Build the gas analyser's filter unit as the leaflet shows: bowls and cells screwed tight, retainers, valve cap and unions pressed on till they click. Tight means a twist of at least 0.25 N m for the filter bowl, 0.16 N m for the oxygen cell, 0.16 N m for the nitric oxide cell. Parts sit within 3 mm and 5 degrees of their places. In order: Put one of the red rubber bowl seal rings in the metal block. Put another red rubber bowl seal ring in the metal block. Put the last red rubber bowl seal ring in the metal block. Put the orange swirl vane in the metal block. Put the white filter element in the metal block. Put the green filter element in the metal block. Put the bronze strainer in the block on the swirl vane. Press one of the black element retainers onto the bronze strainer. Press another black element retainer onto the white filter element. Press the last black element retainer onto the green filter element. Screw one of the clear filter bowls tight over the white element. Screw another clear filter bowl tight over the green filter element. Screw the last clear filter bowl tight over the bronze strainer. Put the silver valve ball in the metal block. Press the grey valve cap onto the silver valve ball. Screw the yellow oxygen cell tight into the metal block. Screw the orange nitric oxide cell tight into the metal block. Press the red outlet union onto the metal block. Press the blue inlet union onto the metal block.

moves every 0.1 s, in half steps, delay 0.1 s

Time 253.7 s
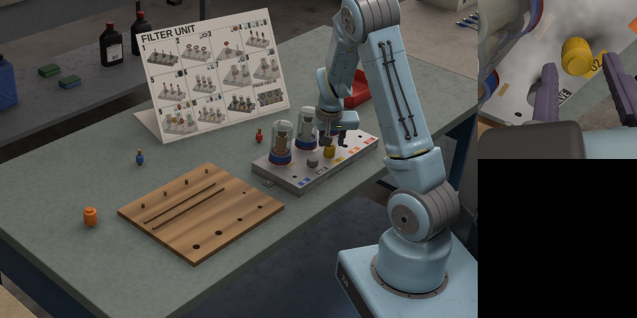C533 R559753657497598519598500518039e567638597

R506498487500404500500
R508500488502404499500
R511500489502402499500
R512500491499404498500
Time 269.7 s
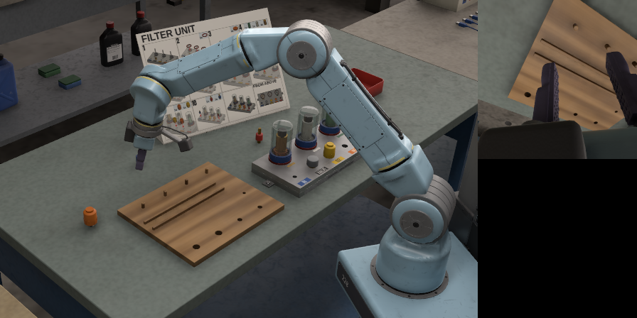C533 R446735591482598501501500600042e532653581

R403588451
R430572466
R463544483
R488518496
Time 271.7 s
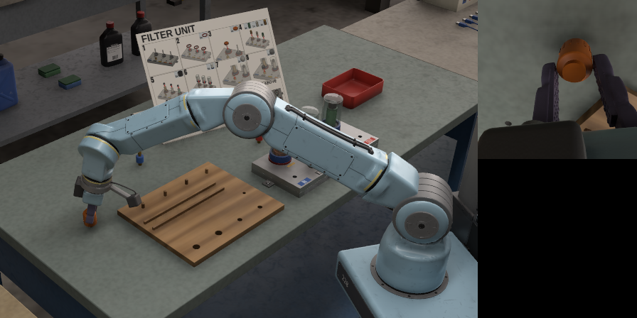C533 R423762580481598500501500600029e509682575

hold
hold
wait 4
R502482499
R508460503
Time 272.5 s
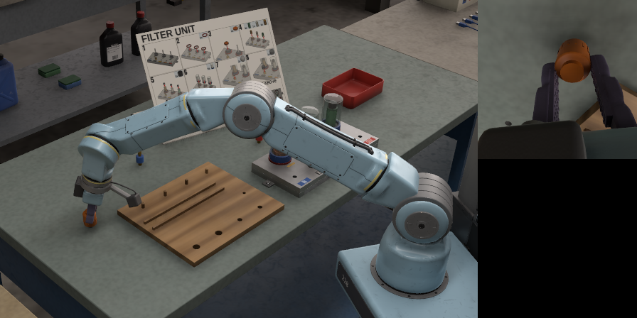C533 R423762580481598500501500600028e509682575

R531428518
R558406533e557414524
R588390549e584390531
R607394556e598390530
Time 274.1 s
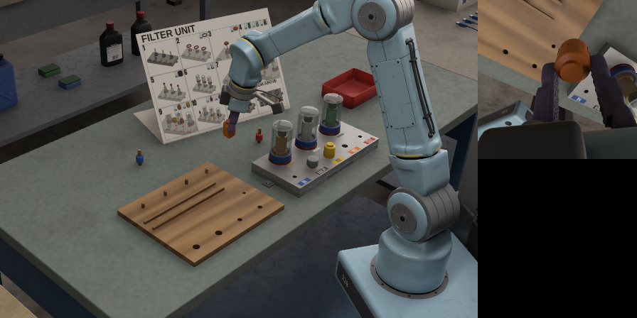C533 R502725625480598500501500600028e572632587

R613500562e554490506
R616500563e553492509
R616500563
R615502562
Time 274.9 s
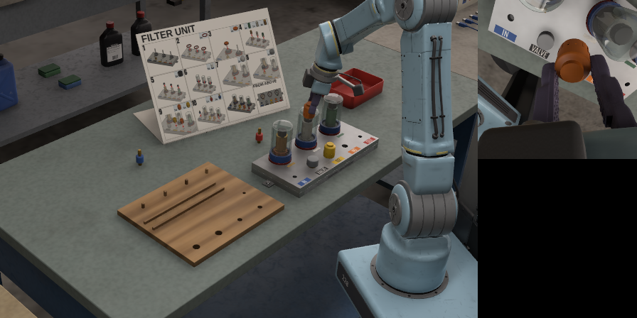C533 R552727654480598500501500600028e592630593

R595596555
R577596542e538544578
R545568525501502497500e526534554
R519542510e510520530
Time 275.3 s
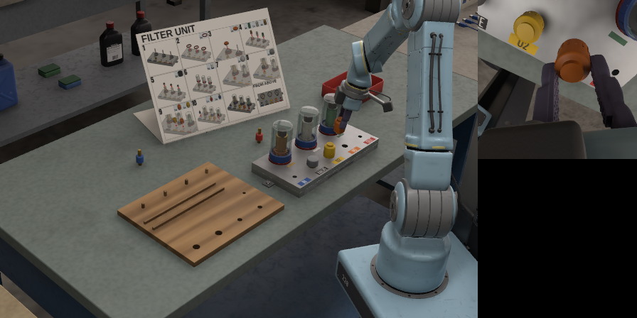C533 R573746666480598500501500600028e600639609

R503518501
hold
hold
hold
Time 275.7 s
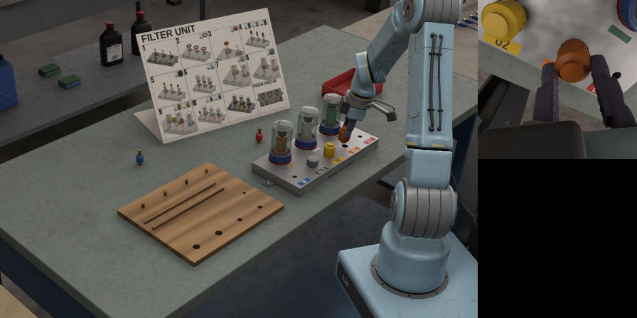C533 R575752667481598500502500600028e601641613

R500500500496500501500
R504500499491498504500
R506502500487498505500
R504506500489500504500
R502508499492500501500
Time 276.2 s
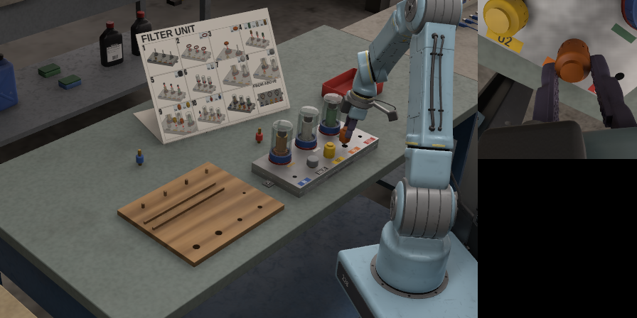C533 R576752667479598494501506600028e603643615

R502510499
R500512500
R500510500
hold
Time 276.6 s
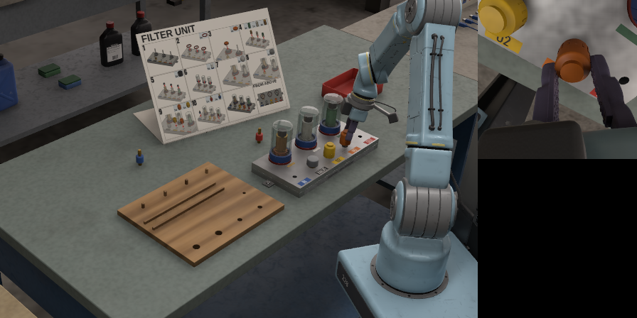C533 R576755667479597491501510600028e603644618

hold
hold
R500504500
R500508500
hold
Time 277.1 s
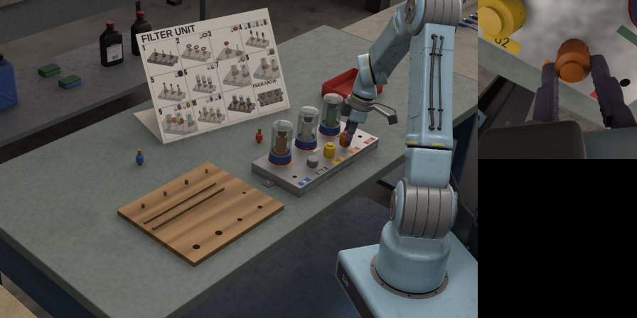C533 R576755667479597491501509600028e603645618

R498504501
hold
hold
R499502498500500500515
R497502499503500501510
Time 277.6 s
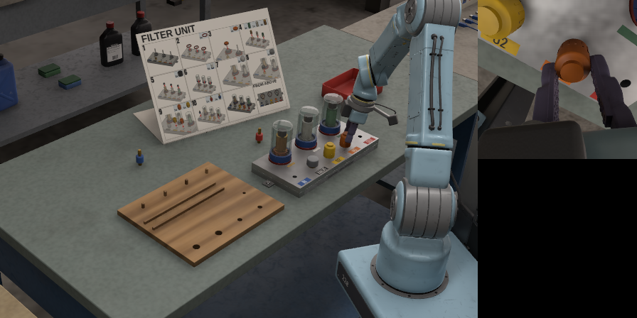C533 R576756667479597491501509600028e603645618

R495506498511500500500
R493510499517500500500
R493506499514510499500
R496498500506522498500
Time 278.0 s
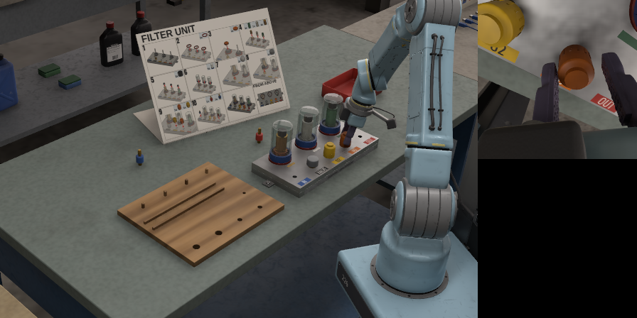C533 R575757667479598499502501600038e603644617

R496496500501524497500
R496500501499522498496
R499500503499514498500
R501500504499504498483
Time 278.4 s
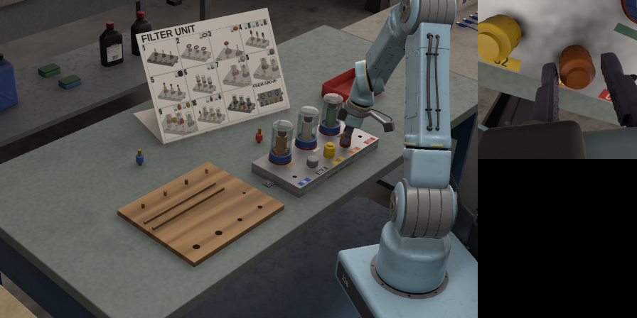C533 R575757667481598504519500598035e600643615

R501500504
R499500503500504500500
R497500503500528500500
R493500505500558500500
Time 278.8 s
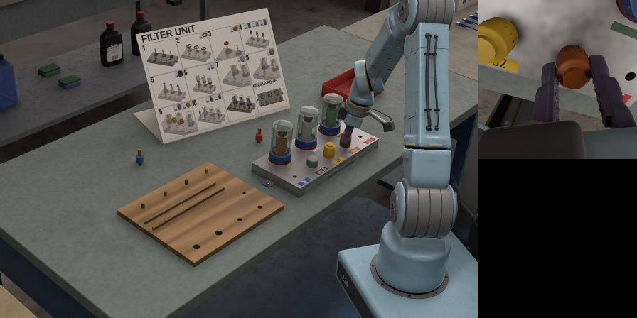C533 R575757667481598504523500597028e599643615

R491500506501584502490
R490500508501598502500
R491500510501606502500
R494500511499606503500
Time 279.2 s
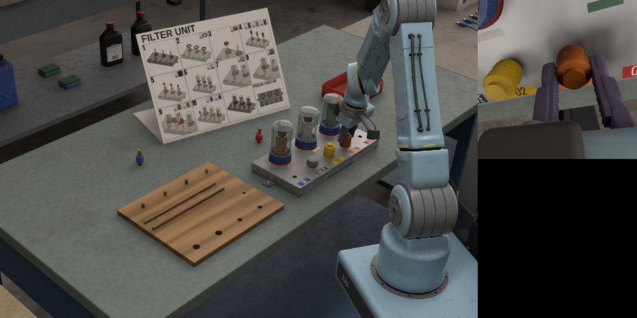C533 R573757669488598515577500564028e589641612

R496500512499608503500
R498500512499606503500
R500502511499606503500
R502502510499604503500
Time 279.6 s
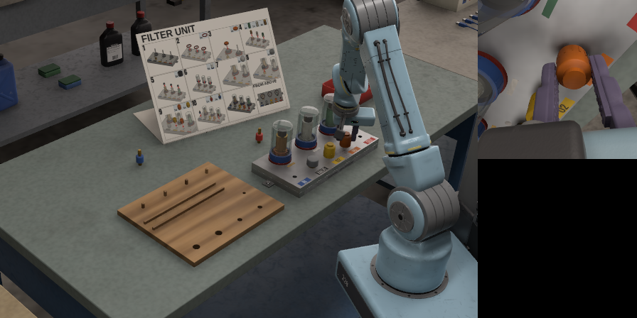C533 R573757672503598519599499488028e569644609

R503502507501592502500
R504502505501572502500
R501502502501542502500
R498502501501516502500
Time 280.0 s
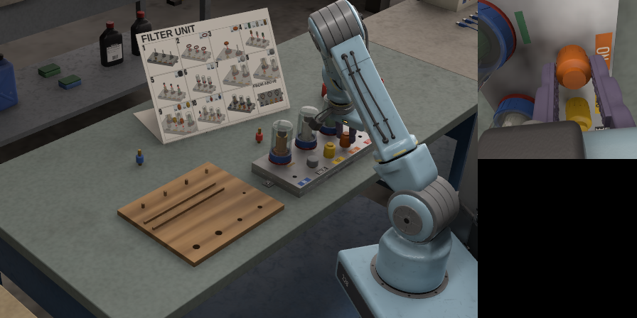C533 R574757673514598514574499433028e552651607

hold
R497502499
R497502499501500502515
R496500500501500502511
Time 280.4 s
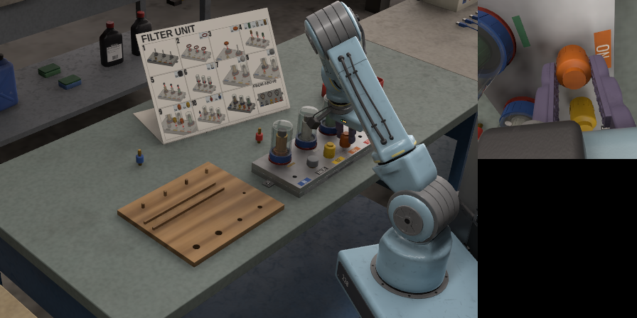C533 R574757674514598514572499430028e551652607

R498500501499498503500
R499500503499496503500
R498502505500492500500
R496502500500470500500
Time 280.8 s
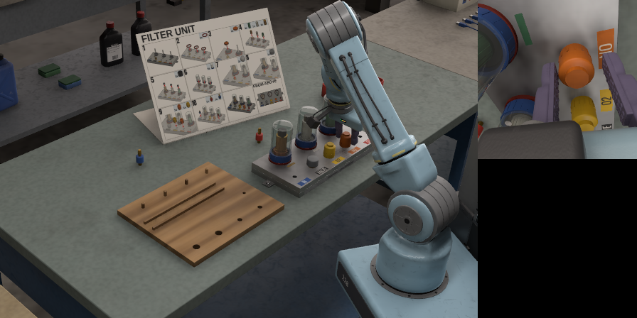C533 R573757674513598514573500432039e551652608

R495500493500444500500
R496498489500420500500
R493500488502402499500
R497498486502394499500
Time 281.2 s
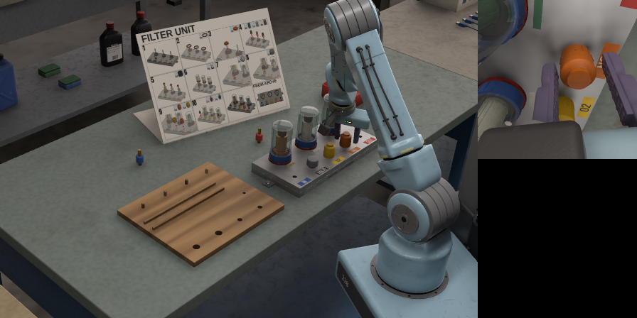C533 R572757672505598518596500473039e560647608

R500498483500392500500
R502498484500394500500
R505498485500394500500
R508498488500392500500
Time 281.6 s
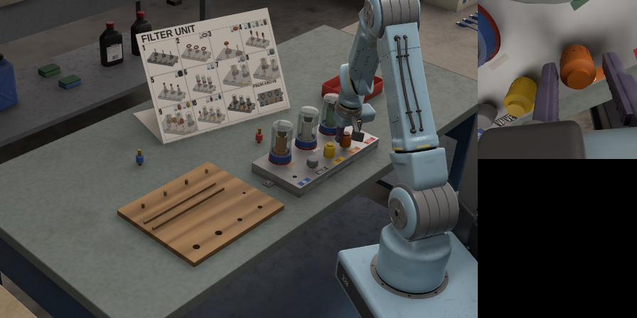C533 R572757669490598516586500551039e580641611

R511500489500396500500
R512502491500408500500
R510500494500428500496
R506500500500458500500
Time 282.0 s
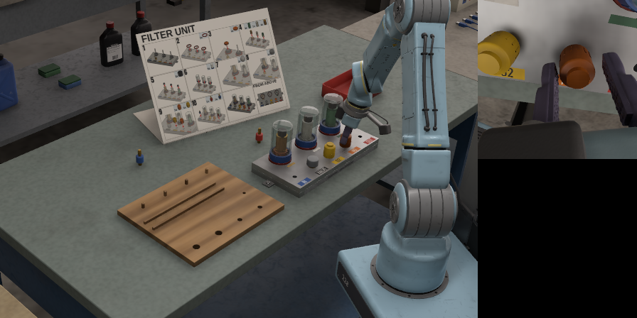C533 R574757667482598506530500595039e596642614

R503500503500486500481
R500500504
R500500504500506500500
R497500503500532500500
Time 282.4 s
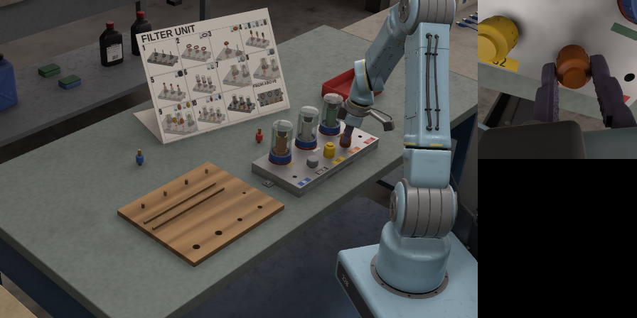C533 R575757667481598504519500598028e599643615

R493500505500560500500
R492500507501584502500
R491500510501600502500
R492502512501606502500
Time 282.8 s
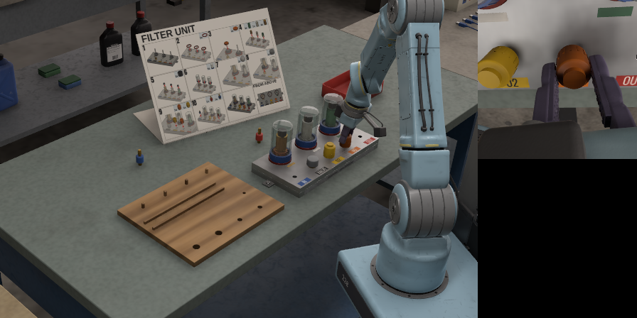C533 R573757668485598512563500578028e593641613

R494502513499608503500
R496502512499608503500
R499502513499606503500
R503502512499606503500
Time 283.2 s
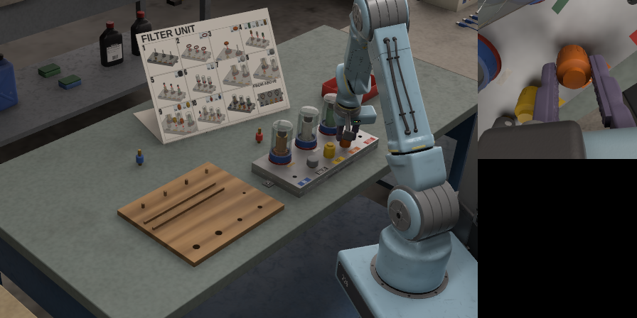C533 R572757671499598519600499508028e574642609

R504502511501606502500
R506502509501592502500
R505502507501576502500
R501502504501544502500
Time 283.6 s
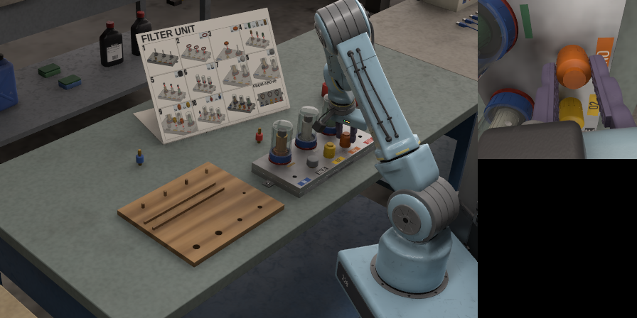C533 R573757673512598515580499440028e555649607

hold
R498502501
hold
R498502501501500502515
R498502501501500502511
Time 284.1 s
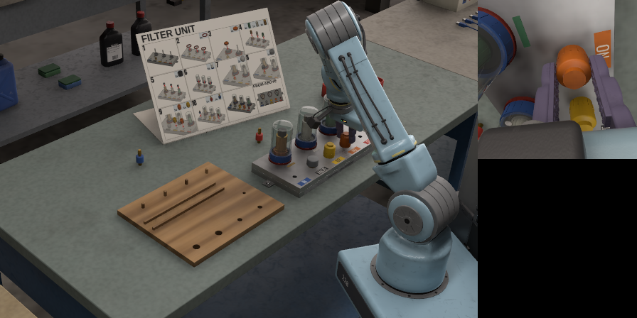C533 R574757674514598514572499431028e551652607

R496500501501498502500
R499500503
R497502503500492500500
R496502500500470500500
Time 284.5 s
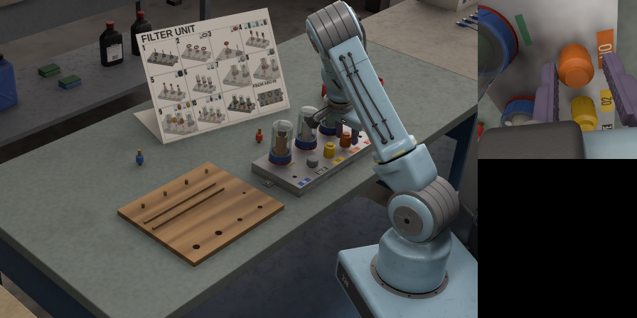C533 R573757674513598514572500431039e551652608

R493500494500444500500
R496498489500418500500
R492500486500400500500
R496498484500394500500
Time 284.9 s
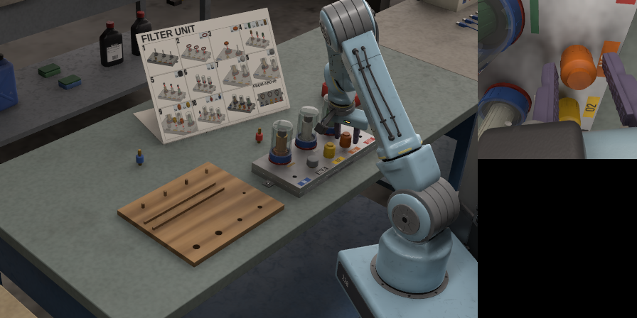C533 R572757673507598518593500464039e560647608

R500498483502392499500
R502498484502392499500
R505498485500394500500
R508500488500392500500
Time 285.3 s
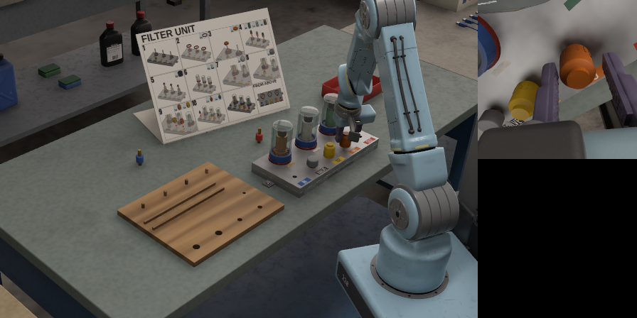C533 R572757669492598517591500542039e580641610

R513500488500396500500
R512500491500410500500
R511500496500428500496
R506502500500458500500
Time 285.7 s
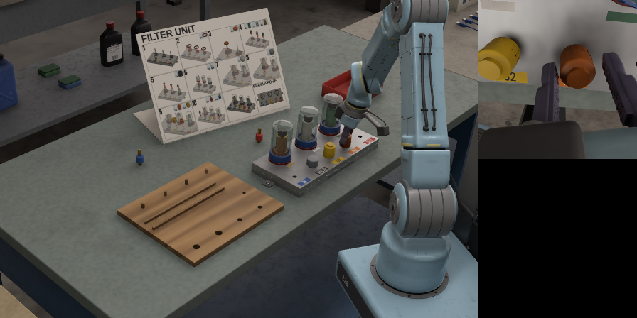C533 R574757667482598507537500593039e596642614

R503502503500486500481
hold
R501500502500506500500
R497500503500530500500
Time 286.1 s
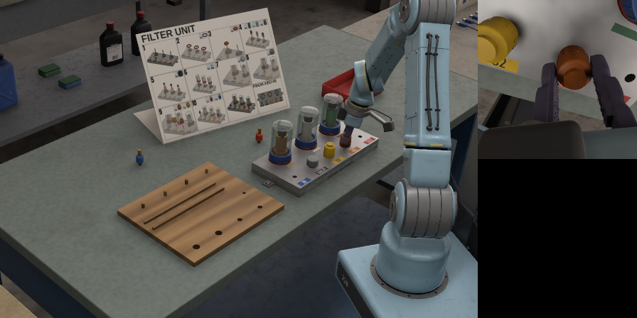C533 R575757667481598504519500598028e599643615

R495500504498558501500
R492500507499584503500
R493500509499600503500
R494500511499606503500
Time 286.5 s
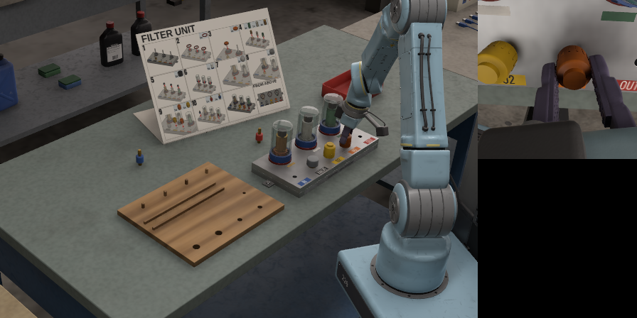C533 R573757668484598511556500583028e593642613

R496500510499606503500
R496500512499606503500
R501500513499606503500
R503502512499608503500
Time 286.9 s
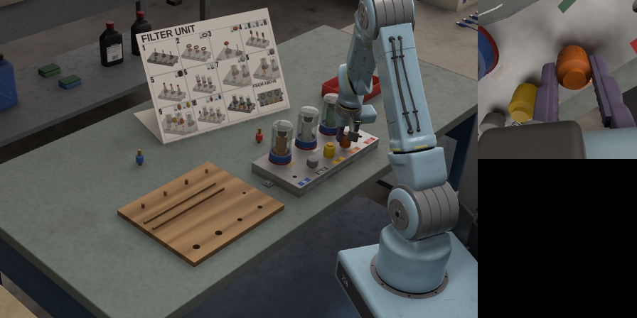C533 R572757671497598519598499519028e575642610

R504502511499606503500
R506502509499592503500
R505502507501574502514
R502502506501542502511
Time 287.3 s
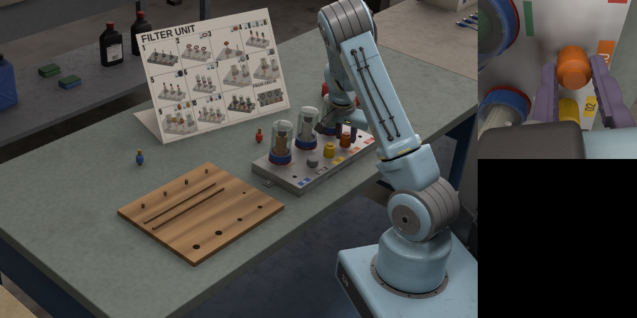C533 R573757673511598516584499445028e555649608

hold
R499500503
R496500501500492500500
R495500498500468500500
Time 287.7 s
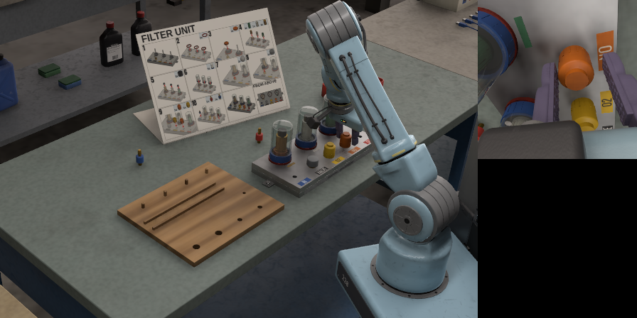C533 R573757674513598514572500431039e551652608

R495500493500444500500
R494500490500418500500
R493500488500400500500
R499498486500396500500
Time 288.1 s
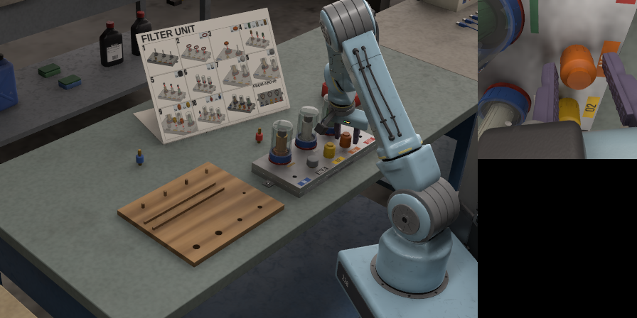C533 R572757673507598518594500465039e560647608

R500498483502392499500
R502498484502392499500
R505498485500392500500
R508498488500394500500
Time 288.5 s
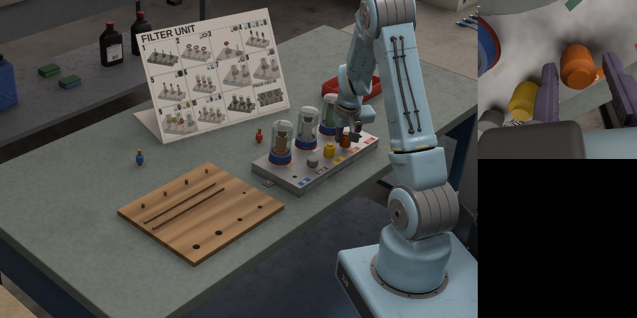C533 R572757669492598517591500542039e581641611

R511500489500396500500
R512500491500408500500
R510500494500428500496
R506502498500458500500
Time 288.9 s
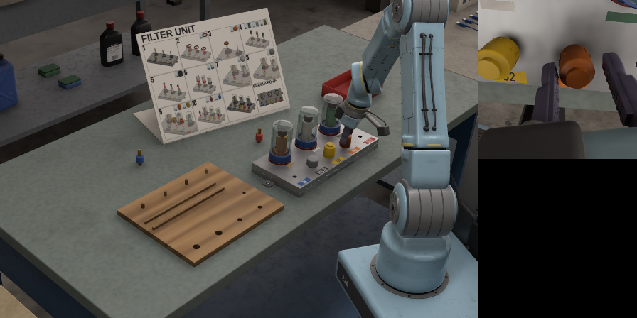C533 R574757667482598507537500593039e597642614

R503502503500486500483
R501500504
R501498504500506500500
R497498503500532500500
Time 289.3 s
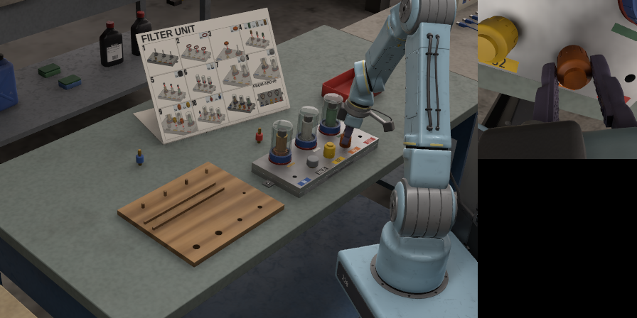C533 R575757667481598504518500598028e600643616

R495498504500560500500
R492500507499584503500
R492500507499600503490
R494500511498604501500
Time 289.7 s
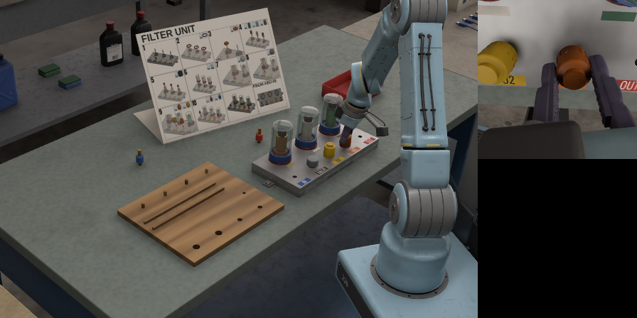C533 R574757668484598511556500583028e593642614

R494500511499608503500
R496500512499608503500
R501500513499606503500
R503500512499608503500
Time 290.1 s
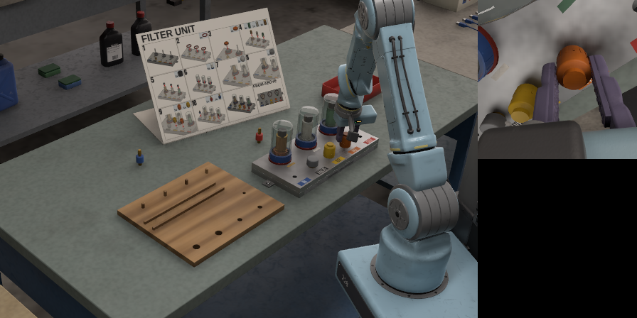C533 R572757671497598519598499518028e575642610

R504502511499604503500
R506502509499590503500
R505502507501574502500
R503500503501542502500
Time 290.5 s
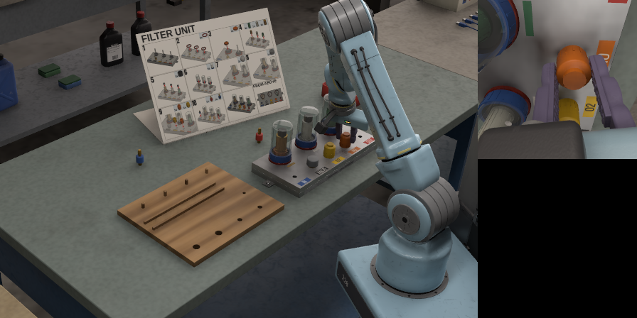C533 R573757673511598516584499445028e556649608

R501500502
hold
R498500501501500502500
R498500501501500502515
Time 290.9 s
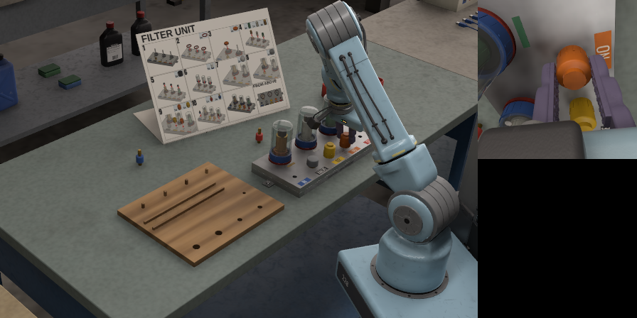C533 R574757674514598514572499431028e551652608

R498500501501500502511
R498500501
R499500503501498502500
R496502501500492500500
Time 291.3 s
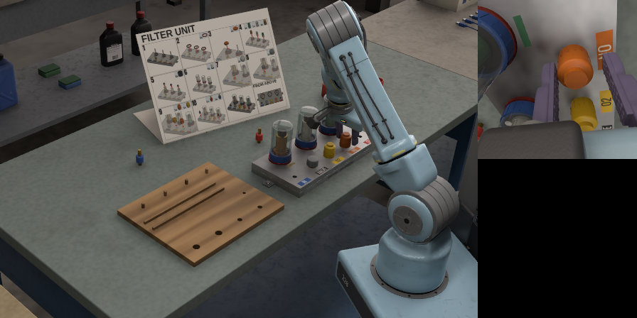C533 R573757674513598514572500431039e552652608

R495500498500470500500
R493500494500444500500
R496498491500420500500
R495500487502400499500
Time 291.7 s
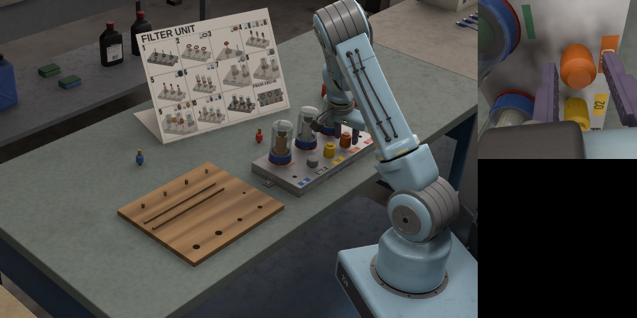C533 R572757673510598516586500448039e556649608

R496498484502392499500
R500498483500392500500
R502498484500392500500
R507498484502392499500
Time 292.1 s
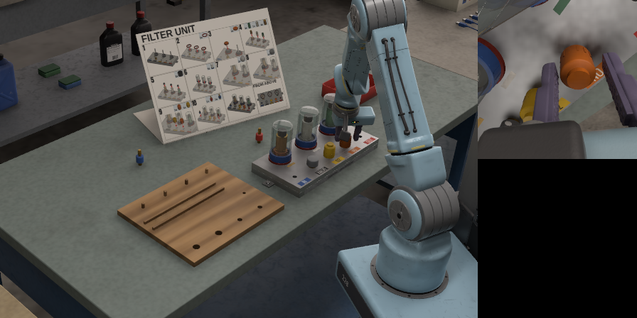C533 R572757670496598518597500523039e576642610

R508500488502394499500
R511500489500396500500
R512500491499410498500
R509500494500428500496
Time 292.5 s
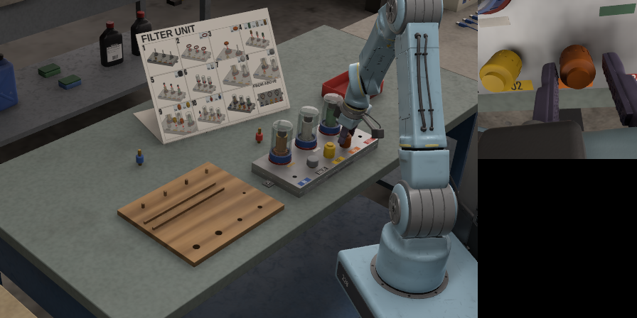C533 R573757667483598510551500586039e594641613

R506502500498458501500
R506502504498488501482
R500500504500500500500
R499500503500506500500
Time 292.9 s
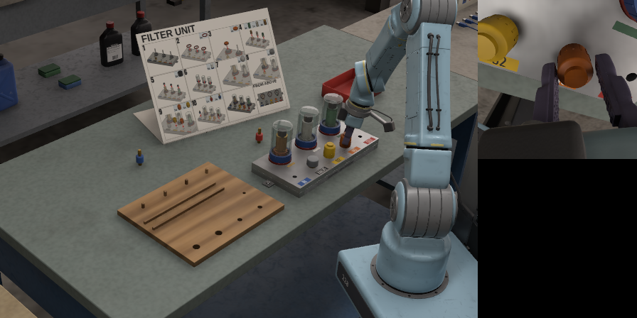C533 R575757667481598503519500598029e600643616

R497500503500530500500
R493500505500558500500
R490500506500584500490
R490500508501600502500
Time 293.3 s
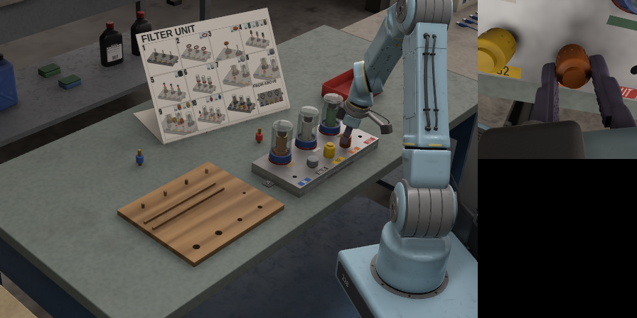C533 R574757668482598507540500592028e596642615

R492500512501606502500
R494500513501608502500
R497500514501608502500
R499500513499610503500
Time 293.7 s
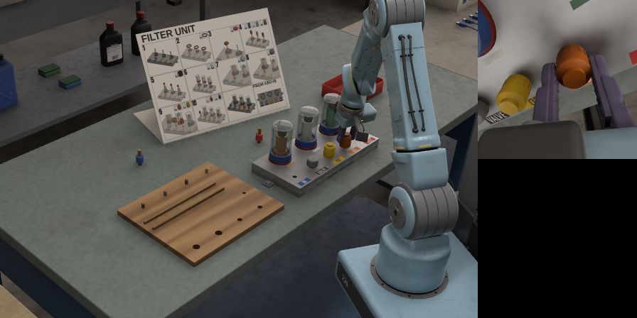C533 R573757670493598518592500538028e580642611

R503502514499608503500
R505502513501606502500
R506502510501592502500e419540496
R506502509501574502514e437536499
